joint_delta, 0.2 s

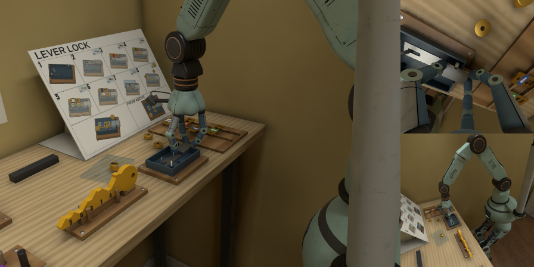R joints -3 27 111 1 34 81, 441 29 30, -1 2 -100, 20 -98 -2, 34, tips 0 -50 146, 8 8 146, -12 8 147. Torso joints 278. Base. Camera -184 575 442, 66 -63 -42, -69 -72 0

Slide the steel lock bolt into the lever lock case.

R502501500502499496485t500521496i496486494m504488495 B500500500
